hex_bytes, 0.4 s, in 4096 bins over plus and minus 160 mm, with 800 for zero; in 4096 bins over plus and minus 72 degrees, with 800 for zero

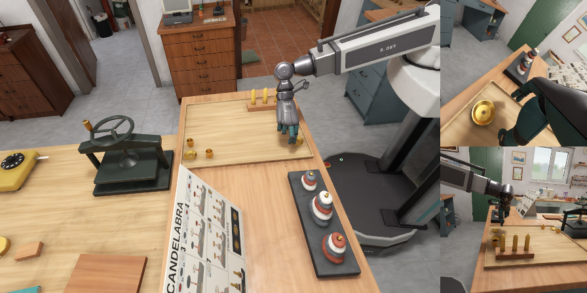R 208 663 679, -1 100 -1, 7 -1 -100, 67, tips 15 7 122, 24 89 123, 6 89 123, -9 31 78, -18 32 70. Base. Camera 1532, -7 72 69, 100 9 0

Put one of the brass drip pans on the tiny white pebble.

81B78F8287FF8037CF456800800800800800800800800800800800800800800800800800800
